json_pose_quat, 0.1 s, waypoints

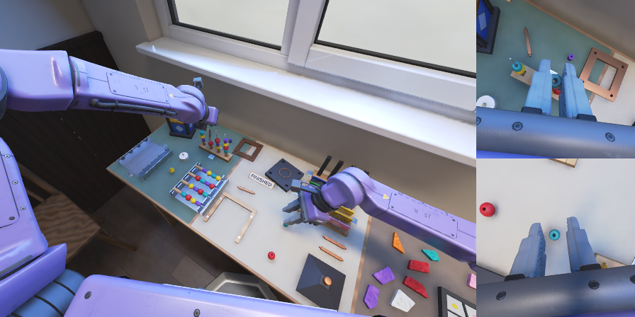R 352 -121 68, -4 47 -88, 100 8 0, 28. L 629 171 181, 63 -7 -78, -10 -99 0, 15. Base. Head 7 52. Camera 123 9 625, 61 8 -79, 12 -99 0
{"right": {"position": [0.352, -0.121, 0.068], "rotation": [0.178, -0.657, -0.714, -0.163], "gripper": 0.028}, "left": {"position": [0.629, 0.171, 0.181], "rotation": [0.019, 0.941, -0.047, 0.335], "gripper": 0.015}, "base": [0.000, 0.000, 0.000], "head": [0.123, 0.908]}

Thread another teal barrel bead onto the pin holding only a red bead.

{"right": {"position": [0.345, -0.119, 0.053], "rotation": [0.185, -0.655, -0.713, -0.168]}, "left": {"position": [0.623, 0.193, 0.179], "rotation": [0.030, 0.939, -0.080, 0.334], "gripper": 0.000}, "base": [0.001, 0.000, 0.000], "head": [0.137, 0.905]}
